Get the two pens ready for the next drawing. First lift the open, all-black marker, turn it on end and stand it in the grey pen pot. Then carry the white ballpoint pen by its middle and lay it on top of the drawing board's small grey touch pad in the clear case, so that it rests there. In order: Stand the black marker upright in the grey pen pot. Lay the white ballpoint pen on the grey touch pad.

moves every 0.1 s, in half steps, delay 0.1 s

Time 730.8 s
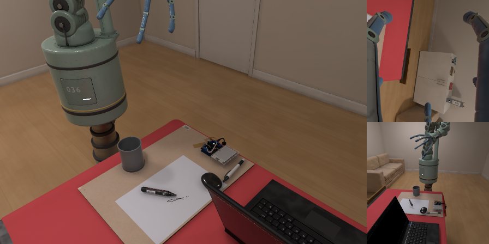C535 R468542430475551418409459502182t500400692i595469692m559581692r441581692l405469692e445475509

hold
R500504500
R500514500e500516500
R500530500e498532500
R500544500e500544500
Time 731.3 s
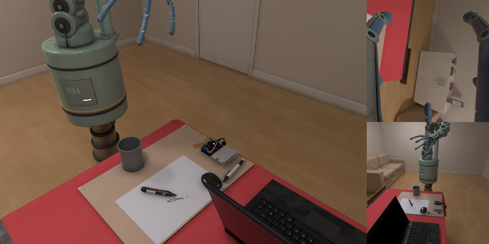C535 R468544430475551418409459502182t500400692i595469692m559581692r441581692l405469692e446477509

R500554500e504548500
R500554500e504548500
R500546500e500544500
R500542500e500542500
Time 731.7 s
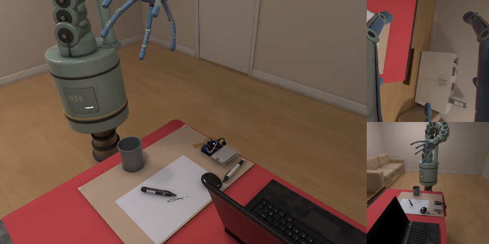C535 R468555430475551418409458502182t500400692i595469692m559581692r441581692l405469692e446486509

R500540500e498542500
R500542500e500544500
R500544500e500544500
R502542500e500542500
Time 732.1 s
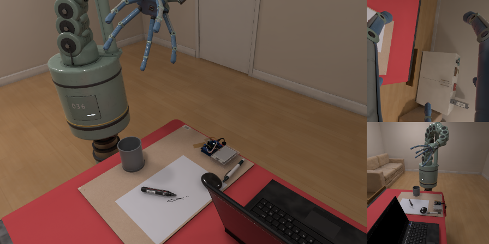C535 R468565430475551418409459502182t500400692i595469692m559581692r441581692l405469692e446498509

R500532500e496538500
R500516500e496524500
hold
hold
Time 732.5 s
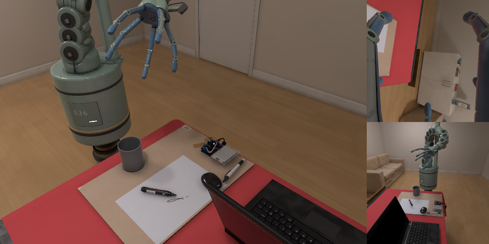C535 R469569430475551418409459502182t500400692i595469692m559581692r441581692l405469692e445503509

hold
hold
hold
R500504498500496502500t500504500i497501500m498497500r502497500l503501500
R498506496502492504500t500504501i494502502m496495502r504495502l506502502
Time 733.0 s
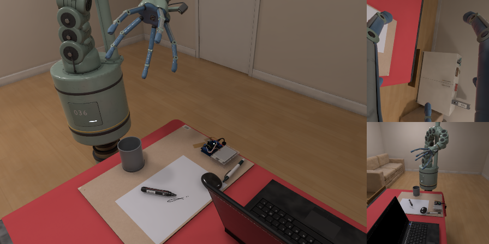C535 R469569430475551418409458502182t500400692i595469692m559581692r441581692l405469692e445503509

R498510492504486508500t500501500i499500500m499499500r501499500l501500500
R497516488507478512500t500503499i497501499m498497499r502497499l503501499
R495522484507472516500
R491524480507468518500t500506499i495502499m497496499r503496499l505502499
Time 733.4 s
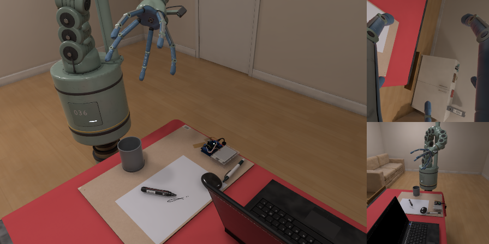C535 R468572428482552416413452489176t500405691i590471692m555576692r445576692l410471692e440503507

R495526482509466518500t500506500i495502500m497496500r503496500l505502500
R493526482509466518500t500506500i493502500m497495500r503495500l507502500
R495526482507466518500t500509500i495502500m497495500r503495500l505502500
R495530482505466518500t500509500i493502500m496494500r504494500l507502500
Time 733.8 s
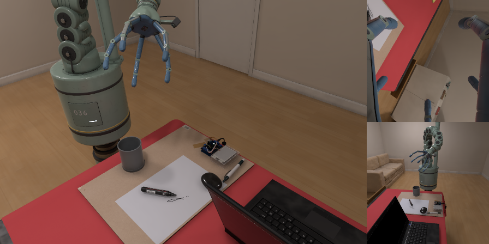C535 R468577425494554416423443470164t500412691i584473691m552571691r448571691l416473691e434502505

R495530482505466518500t500508500
R495526484505466518500t500506500i495502500m497496500r503496500l505502500
R495528484505466518500t500505500i495502500m497496500r503496500l505502500
R495528484503466518500t500506500i493502500m495494500r505494500l507502500
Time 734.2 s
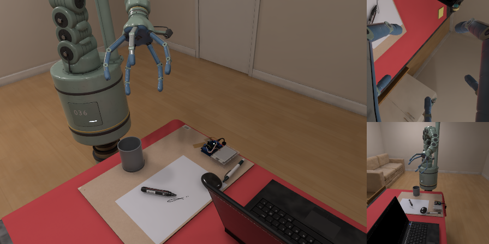C535 R468583421508556418444434450145t500424691i576475691m547565691r453565691l424475691e427503502

R493530482503466518500t500505500e488506505
R493530484503466518500t500506500i495502500m497495500r503495500l505502500e496508508
R495530482501464518500t500505500i495502500m497495500r503495500l505502500e500510506
R493532482501464518500t500506500i493502500m497495500r503495500l507502500e493510488
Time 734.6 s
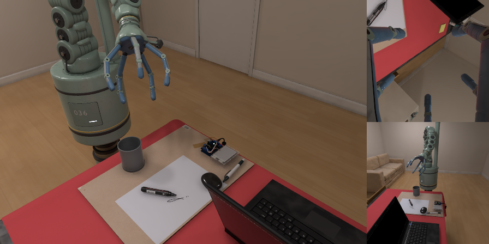C535 R468589417520558421468428439130t500431691i569478691m542558691r458558691l431478691e426505504

R491536486501466520500t500506500m497495500r503495500e472508457
R493534486501466518500t500506500i495502500m497495500r503495500l505502500e453506436
R497532484499464516500t500505500i495502500m497495500r503495500l505502500e446510429
R497530482497464516500t500505500i493502500m497495500r503496500l507502500e444516431
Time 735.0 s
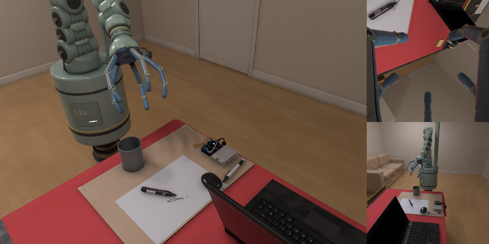C535 R467597415531562428494425434115t500439691i562480691m538552691r462552691l438480691e419507493

R497530484495464516500t500506500m497496500r503496500e447520435
R497530484495464516500t500506500i493502500m496494500r504494500l507502500e449522439
R497530484495464516500t500505500
R495532484493464516500t500504500i493502500m496494500r504494500l507502500
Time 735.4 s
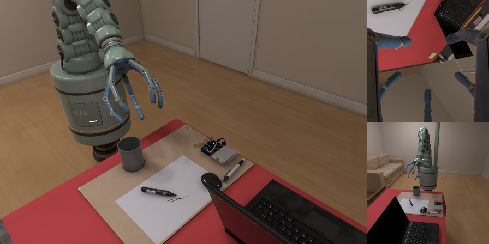C535 R467604412541564435520424438100t500446691i554482691m534546691r466546691l446482691e409512480

R495534486493464514500t500504500
R497536486493466514500t500504500i493502500m496494500r504494500l507502500
R497534486493466514500t500504500
R497532486493464514500t500507500i494502500m496495500r504495500l506502500
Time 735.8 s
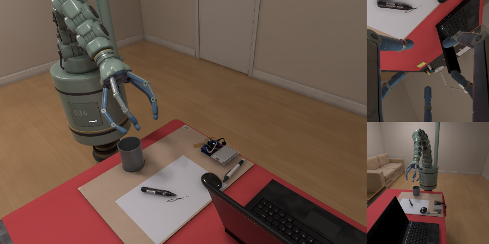C535 R467611409549565443543424451087t500451691i547485691m529540691r471540691l453485691e400518469

R495534484493464512500t500504500i495501500m497496500r503496500l505501500
R497536486491464512500t500506500i493502500m496494500r504494500l506502500
R497536488491464512500i496501500m497496500r503496500
R497536488489464513500t500506500i494502500m496495500r504495500l506502500
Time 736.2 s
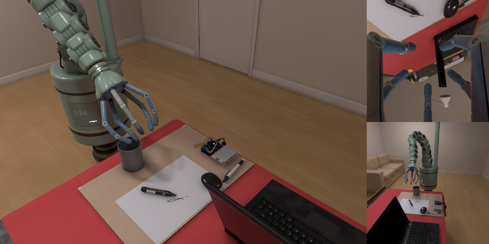C535 R467618407557567453561427469072t500458691i540487691m525534691r475534691l459487691e392526459

R497536486489466513500
R499534488489466513500t500506500i494502500m496495500r504495500l506502500
R499540488491464512500t500509500i491503500m494492500r506492500l509503500
R497538484489464511500t500503500i495502499m497496499r503496499l505502499
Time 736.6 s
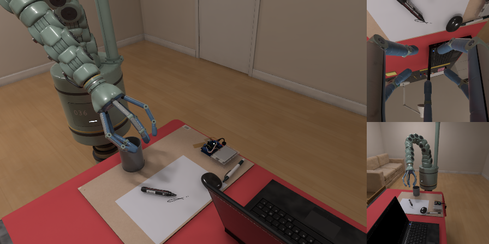C535 R467626405562569463572432492059t500465691i534489691m521529691r479529691l466489691e385536452

R497538488489466511500i499500500m500499500r500499500l501500500
R497540488487466511500t500503500i497501500m498497500r502497500l503501500
R499544490487466511500t500504501m498497501r502497501
R497544490487466511500t500504500
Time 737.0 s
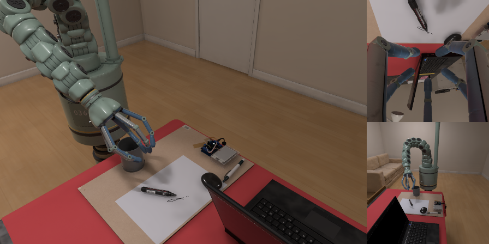C535 R466635403565571473576437518048t500469691i529491691m518524691r482524691l471491691e381549449

R499542488487466511500t500501500m499499500r501499500
R502542492488470507500t500506498i492503498m495493497r505493497l508502498
R502548492492480504500t500502500i499500500m499498500r501498500l501500500
R502552494t500502500i498501500m498497500r502497500l502501500
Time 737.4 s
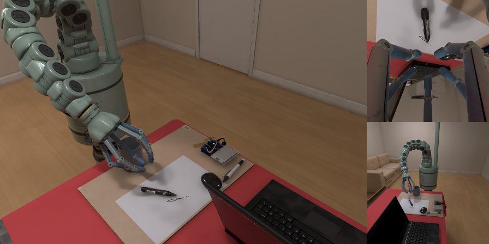C535 R466644402567573483572443540036t500475690i523493690m514519690r486519690l477492690e386554444

R500542494498498502500t500505499i494502499m496494499r504494499l507502499
R500528500t500499501i501500501m501501501r499501501l499500501
R500510498t500498501
Rm504505501r496505501
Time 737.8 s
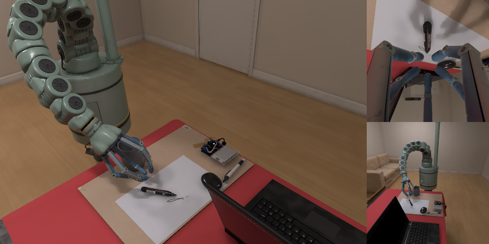C535 R466652401567573483571444542033t500476691i522493691m513518691r487518691l479493691e389558442

R500500500
hold
hold
R500506502
R500514502
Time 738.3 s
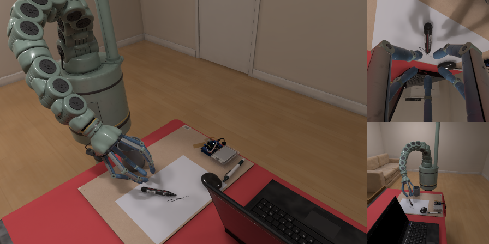C535 R466652401566573483572445542040t500474692i525492692m515521691r485521691l475492692e389558442

R500528502
R498542502
R498554502
R498554500
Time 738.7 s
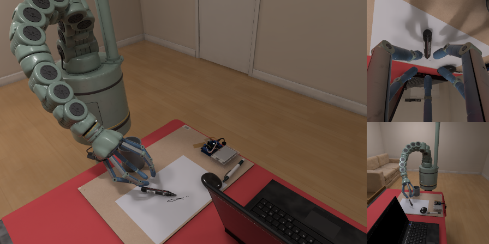C535 R466658401566573483572444542040t500474692i525492692m515521691r485521691l475492692e390561441

R500542500
R500526500
R500510498
hold
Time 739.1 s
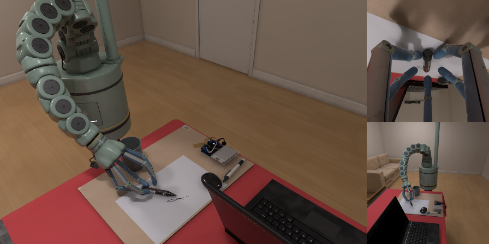C535 R466667402566573483572444542040t500474691i525492692m515521691r485521691l475492692e393568439

hold
hold
Rt500499500
hold
